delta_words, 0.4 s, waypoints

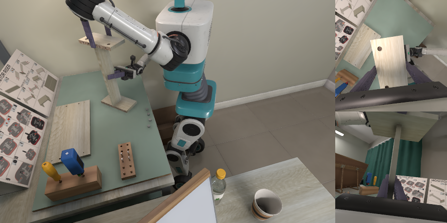R -340 551 862, -46 -35 -82, -87 0 49, 16. L -328 365 884, 0 100 0, 49 1 87, 100. Base. Camera 1534, -3 69 72, 100 4 0

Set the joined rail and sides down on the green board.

R down 1 tipaway 0 close 16 L right 1 down 1 tipaway 0 open 20 B500500500
